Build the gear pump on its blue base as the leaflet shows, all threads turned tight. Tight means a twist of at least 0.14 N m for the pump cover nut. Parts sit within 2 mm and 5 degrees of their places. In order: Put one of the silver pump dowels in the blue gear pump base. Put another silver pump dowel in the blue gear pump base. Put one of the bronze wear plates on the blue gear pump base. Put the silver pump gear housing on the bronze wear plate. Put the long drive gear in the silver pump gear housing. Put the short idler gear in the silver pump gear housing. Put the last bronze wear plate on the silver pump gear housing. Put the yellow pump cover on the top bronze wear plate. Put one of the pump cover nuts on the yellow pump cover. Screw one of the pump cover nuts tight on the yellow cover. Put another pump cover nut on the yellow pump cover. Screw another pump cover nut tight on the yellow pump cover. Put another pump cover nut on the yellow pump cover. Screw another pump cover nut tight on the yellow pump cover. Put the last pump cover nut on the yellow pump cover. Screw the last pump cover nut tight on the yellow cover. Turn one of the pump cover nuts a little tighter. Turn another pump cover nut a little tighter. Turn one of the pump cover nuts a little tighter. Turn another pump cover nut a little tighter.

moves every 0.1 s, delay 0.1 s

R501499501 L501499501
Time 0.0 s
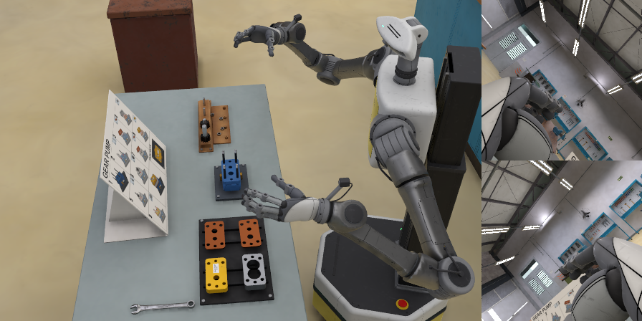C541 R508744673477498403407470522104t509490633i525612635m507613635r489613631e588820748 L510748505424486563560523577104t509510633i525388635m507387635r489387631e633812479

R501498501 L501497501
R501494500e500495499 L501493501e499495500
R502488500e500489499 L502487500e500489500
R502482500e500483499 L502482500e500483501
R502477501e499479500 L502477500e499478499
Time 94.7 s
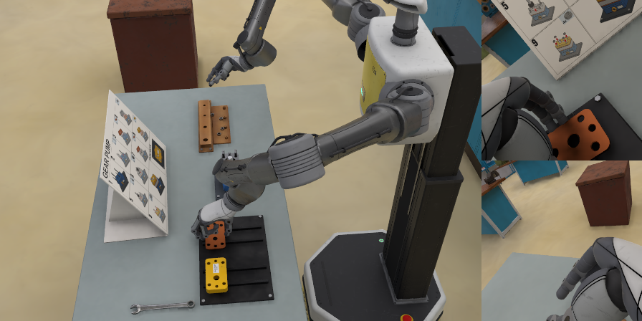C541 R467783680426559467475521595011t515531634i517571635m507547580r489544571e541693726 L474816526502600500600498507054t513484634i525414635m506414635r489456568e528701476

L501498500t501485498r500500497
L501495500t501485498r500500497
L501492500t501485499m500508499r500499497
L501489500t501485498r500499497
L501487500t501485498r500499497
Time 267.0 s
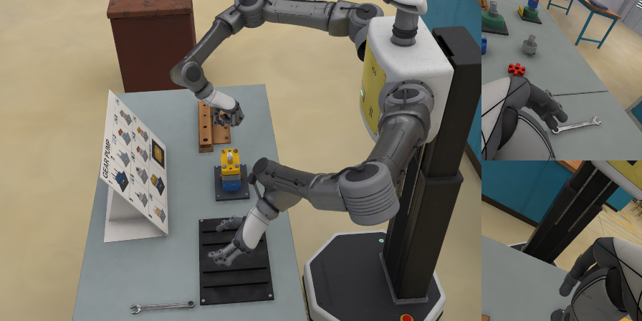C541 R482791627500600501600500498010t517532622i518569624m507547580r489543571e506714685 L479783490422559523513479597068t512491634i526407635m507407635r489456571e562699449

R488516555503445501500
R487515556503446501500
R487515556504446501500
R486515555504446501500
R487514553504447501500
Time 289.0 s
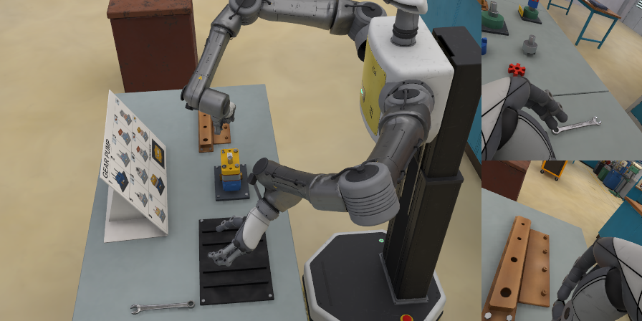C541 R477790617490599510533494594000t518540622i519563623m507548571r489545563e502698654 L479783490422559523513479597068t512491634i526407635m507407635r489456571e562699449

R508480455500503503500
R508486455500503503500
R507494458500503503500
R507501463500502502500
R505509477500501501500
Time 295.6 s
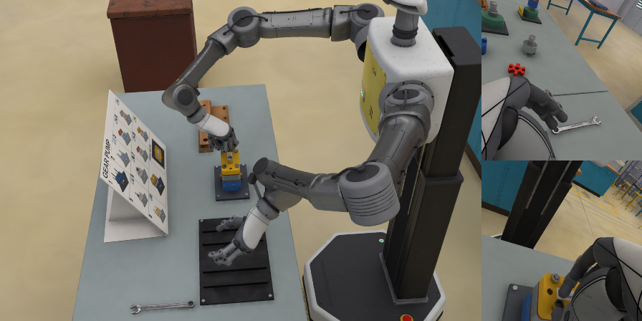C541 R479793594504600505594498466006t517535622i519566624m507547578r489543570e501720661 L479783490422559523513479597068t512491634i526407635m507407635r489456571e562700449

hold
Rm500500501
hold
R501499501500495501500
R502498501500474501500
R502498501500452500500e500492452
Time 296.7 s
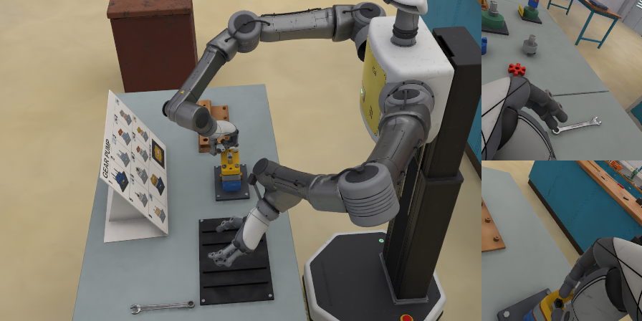C541 R479793594497600503556499583006t517534622i518567624m507547580r489543571e501710639 L479783490422559523513479597068t512491634i526407635m507407635r489456571e562699449

R501500502501438500500t500502500i500498500
R501501502501438500500t501505500i501495500
R501501501501444501500e504472500
R502500502501466501500t501505500i501495500
R502499501500493500500t500501500i500498499
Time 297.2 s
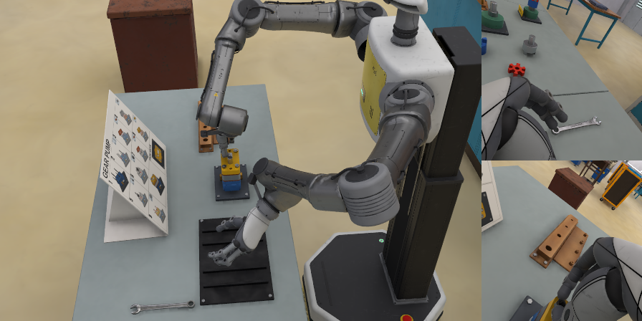C541 R480793594494600500475498597000t518539622i519564624m507547580r489543571e503697637 L479783490422559523513479597068t512491634i526407635m507407635r489456571e562699449

R500499501500525500500t500504498i500494497m500500498r500500499
R500500501500548500500t500504498m500500497r500500497
R500501500500559500500t501505498i501495498m500500496
R501501500500561500500m500500497r500500497
R501501501500562500500t500506498i501493497m500500497r500500497
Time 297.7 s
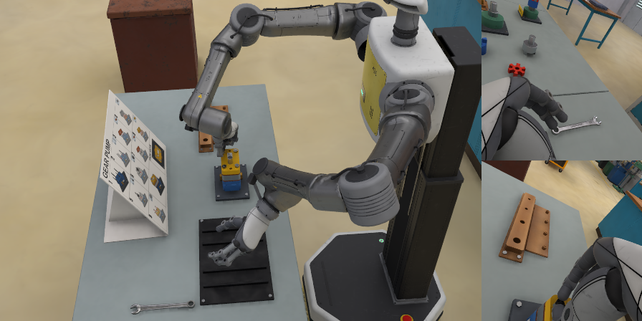C541 R480793594496600504549498587000t518539622i519563624m507547576r489543568e501708637 L479783490422559523513479597068t512491634i526407635m507407635r489456571e562699449

R501501501500562500500t500506498m500500497r500500497
R500501501499561500500t500507498i501492496m500500497r500501497
R501501501499561500500t501508498i502491496m500500497
R500501502499561500500t501508498i502490496m500500497r500501498e498515544
R500501502500556500500t500506498i501493497
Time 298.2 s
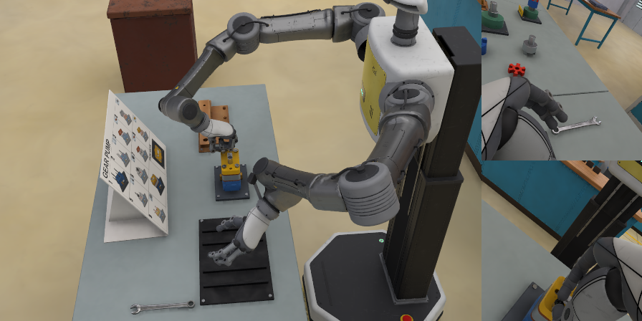C541 R479793594502600506600499497000t518539622i519562623m507547571r489545564e500719652 L479783490422559523513479597068t512491634i526407635m507407635r489456571e562699449

R501499502500536500500t500502499i500498499m500500501r500499500
R501498502499510500500t500500499i500501500m500500502r500499501
R501498501499477500500t500499500
R502497500499452500500i500502500
R503498499500441500500t500498500
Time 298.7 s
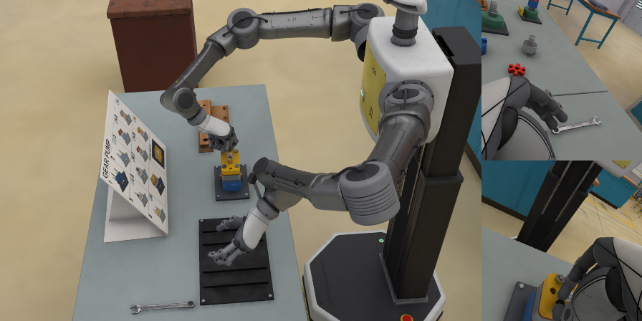C541 R479792594501600504599499510001t518538622i519564624m507547572r489544564e500718652 L479783490422559523513479597068t512491634i526407635m507407635r489456571e562699449

R502498500501438500500t499497500i499503500m500500504r500500503
R502498502501438500500m500500506r500500505
R502498502501438500500t500498501m500500502r500500505
R502500502501438501500t500498501m500500502r500500504e505471480
R502500502501438501500t500501500i500498500m500500504r500500503
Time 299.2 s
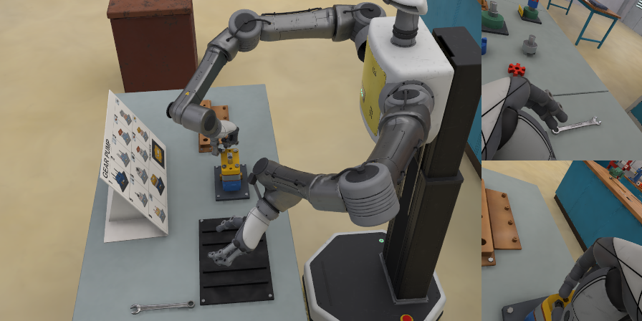C541 R479793594496600503536499593006t517535622i518567624m507546577r489544570e501708637 L479783490422559523513479597068t512491634i526407635m507407635r489456571e562699449

R502501502501438501500t501505500i501495500
R501501502501443500500
R501500502500465500500t501505500i501495500
R501499501500494500500t500502499i500498499m500501500
R500500501500526501500t500504498i500495497m500500498r500500498
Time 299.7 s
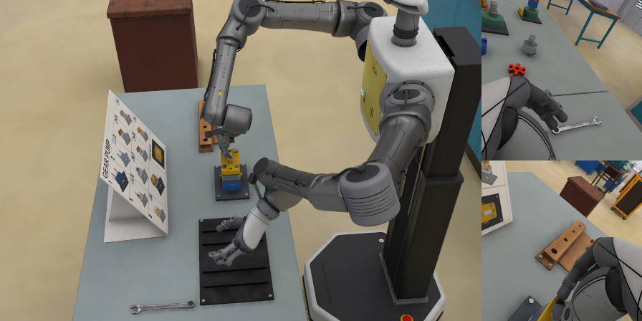C541 R480793594495600501481498598000t518539622i519563624m507547580r489544571e503697638 L479783490422559523513479597068t512491634i526407635m507407635r489456571e562699449

R500501500500548500500t500504498m500500497r500500497
R501501500500559500500t501506498i501495498m500500496r500500497
R501501501500561500500t500506499i501494498r500500497
R501501501500561500500t500506499i501493498m500500497r500500497
R501501501500561500500t500507498i501492497m500500497r500500497
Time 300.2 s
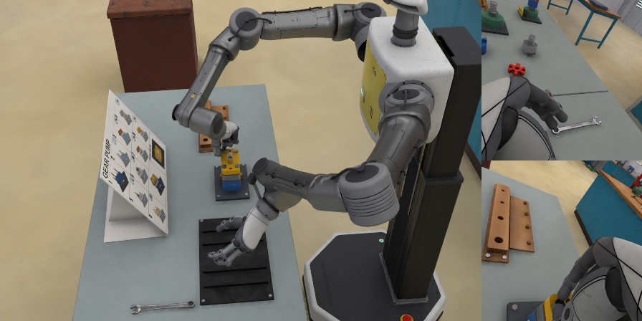C541 R479793594497600505567498574000t518540622i519563624m507547576r489544567e501712638 L479783490422559523513479597068t512491634i526407635m507407635r489456571e562699449

R501501501499561500500
R500502501499561500500t500507498m500500497r500501498e497519533
R500502502499561500500
R501501502500556500500t500505498i501494497
R501500502499537499500t500502499i500498499m500500501r500499500
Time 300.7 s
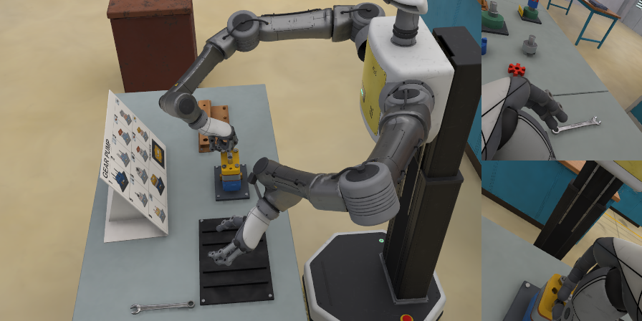C541 R479793594502600506598499479000t518539622i519562624m507547572r489545564e500719657 L479783490422559523513479597068t512491634i526407635m507407635r489456571e562699449

R501499502499516499500t500499500i500501500m500500502r500499501
hold
Ri500502500
Rt500498500
Rt499496500i499503500m500500502r500500502
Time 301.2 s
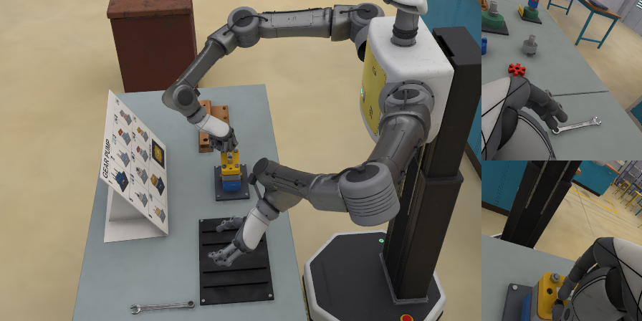C541 R479793594504600505594498465002t518538622i519564624m507547574r489544565e501720661 L479783490422559523513479597068t512491634i526407635m507407635r489456571e562699449

Rm500499503r500500504
R501499501500493500500m500500505r500500505
R502498500500471501500i500501500m500500502
R502497500500450501500m500500502r500500502
R502497499500440500500m499500502r500500501
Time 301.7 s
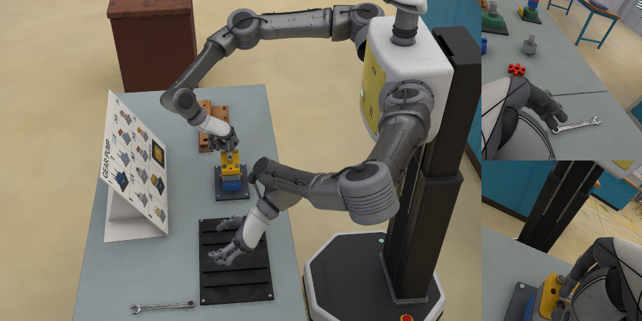C541 R479793594501600504600499501006t517535622i518567624m507546578r489544570e500719652 L479783490422559523513479597068t512491634i526407635m507407635r489456571e562699449

R502498500501438500500r500500501
R502499501501438501500m500501502
R502499502501438501500m500501501
R502499502501438501500
R502500502501438501500t500502500i500497500e504470488
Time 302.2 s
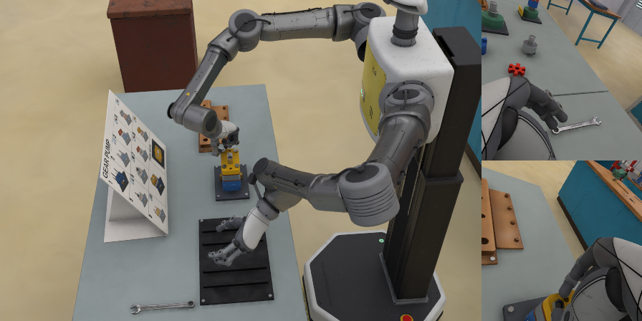C541 R480793594496600503544499590006t517535622i518567624m507547580r489544571e501708638 L479783490422559523513479597068t512491634i526407635m507407635r489456571e562699449

R501501502501438501500t501505500i501495500
R501501502501445500500i501495500
R501500502501468500500t501505500i501494500
R501499501500497500500t500501500i500498499
R500500500500529500500t500504498i500495497m500500498r500500498
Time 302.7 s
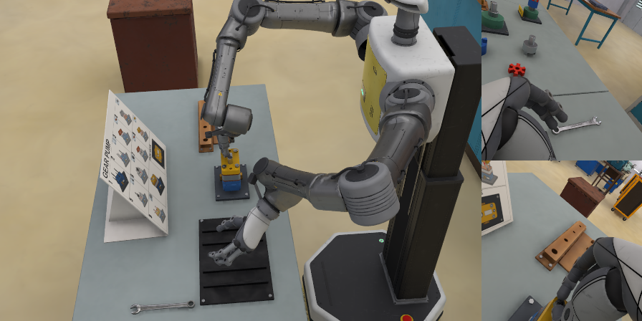C541 R480793594495600500477498597000t518539623i519563625m507547580r489544571e502698638 L479783490422559523513479597068t512491634i526407635m507407635r489456571e562699449

R500500500500550500500m500500497r500500497
R501501500500560500500t501506498i501495498m500500496r500500497
R501501501500561500500t500505499i501494498m500500497r500500497
R501501501500561500500t500506499i501493497m500500497r500500497
R501501501500561500500t500506498i501492496m500500497r500500497
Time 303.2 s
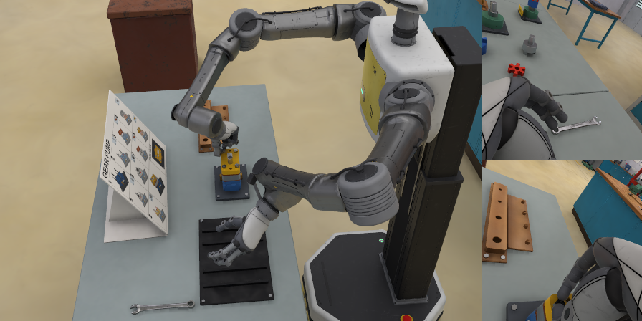C541 R479793594497600505568498573000t518540622i519563624m507547575r489544567e501712639 L479783490422559523513479597068t512491634i526407635m507407635r489456571e562699449

R501501501500561500500t500507498i501491496m500500497r500501497
R501501501499561500500t500507498m500500497e496519534
R501501502499561500500t501508498i502491496m500500497r500501498
R501501502499555500500t500505498i501494497m500500499
R501499502499534500500t500502500i500499500m500500501r500500501
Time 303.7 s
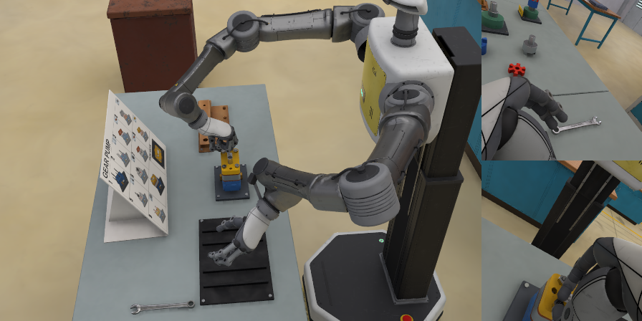C541 R479793594502600505597499477000t518539622i519562624m507547571r489545563e501720658 L479783490422559523513479597068t512491634i526407635m507407635r489456571e562700449

R501498502499507500500t500500499i500501500m500500502r500499501
R501498501500474500500t500499500i500502500
R502498500500451500500
R502498499500440500500t500498500i500502500
R503498500501438500500t499497500i499503500m500500502r500500502
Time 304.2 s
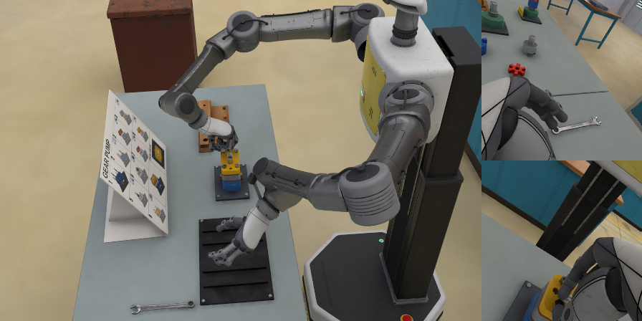C541 R479793594500600504594499534002t518538622i519565624m507547573r489544564e500718648 L479783489422559523513479597068t512491634i526407635m507407635r489456571e562700449

R503498502501438500500t499497500m500500505r500500504
R502498502501438501500m500500502r500500505
R501499502501438501500m500500502r500500505e505470481
R501500502501438501500t500502500i500497500m500500504
R502501502501438501500t501504500i501495500
